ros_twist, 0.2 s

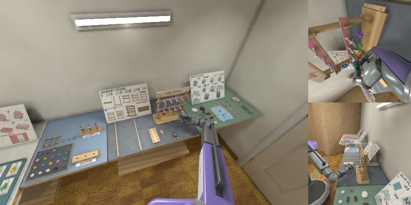R 727 -20 142, 8 89 46, 55 34 -76, 2, tips 18 31 105, 18 62 105, 7 33 70, -8 29 64, -17 31 56. Base. Camera 56 172 877, 74 2 -67, 2 -100 0

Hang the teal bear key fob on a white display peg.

twist: {linear: {x: 0.023, y: -0.020, z: 0.028}, angular: {x: 0.62, y: 0.77, z: -0.09}}
gripper: {position: 0.000}
thumb: {thumb_x: 0.000, thumb_y: 0.000, thumb_z: 0.000}
index: {index_x: 0.000, index_y: 0.000, index_z: 0.000}
middle: {middle_x: 0.000, middle_y: 0.000, middle_z: 0.000}
ring: {ring_x: 0.000, ring_y: 0.000, ring_z: 0.000}
little: {little_x: 0.000, little_y: 0.000, little_z: 0.000}
cmd_vel: {linear: {x: 0.000, y: 0.000}, angular: {z: 0.00}}
